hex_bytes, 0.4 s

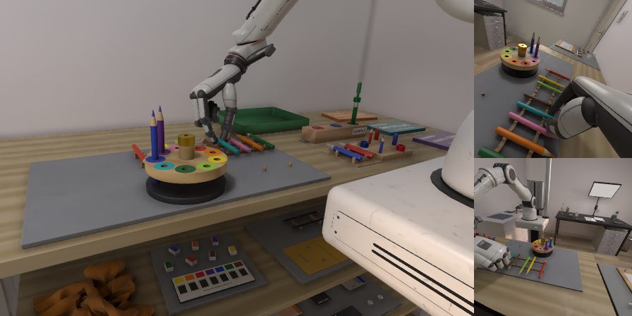R -39 240 800, 12 97 -23, -88 0 -48, 0, tips 21 52 176, 23 79 178, 9 62 99, -14 57 88, -30 56 79. Base. Camera 273, 2 35 94, 100 -4 0

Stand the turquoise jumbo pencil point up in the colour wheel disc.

80B7FD7CF800800800FF98008008008008008008018037D580280C7D07F780C7E0800800800
